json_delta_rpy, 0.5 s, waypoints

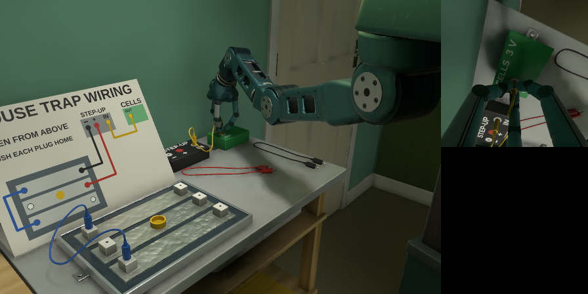R 724 -61 67, 1 0 -100, -99 -13 -1, 6, tips 0 -12 152, 9 5 152, -10 6 152. Camera -305 535 510, 80 -46 -40, -50 -87 0

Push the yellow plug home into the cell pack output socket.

{"arm": {"position": {"x": -1.4, "y": 0.0, "z": -15.2}, "rotation": {"roll": 0.0, "pitch": 0.8, "yaw": 0.0}, "grip": 0.19, "thumb": {"thumb_x": 0.0, "thumb_y": 25.4, "thumb_z": -16.4}, "index": {"index_x": -32.0, "index_y": -18.0, "index_z": -27.0}, "middle": {"middle_x": 33.4, "middle_y": -18.9, "middle_z": -27.4}}}
